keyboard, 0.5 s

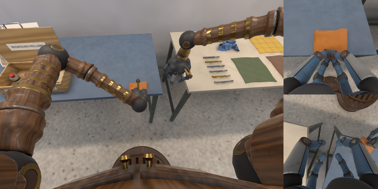R 216 645 514, 0 100 0, -89 0 45, 55, tips 0 -37 179, 37 0 179, 0 37 179, -37 0 179. L -24 769 466, -4 74 67, 67 -47 57, 4, tips 0 11 180, 11 3 182, -2 -13 181, -13 -4 181. Base. Camera 793, 0 86 52, 100 0 0

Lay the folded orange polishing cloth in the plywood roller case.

R> x1 L> a2 r15 w4 x4 thumb 0 -4 -3 index -5 0 -5 middle 0 6 -5 ring 6 1 -6
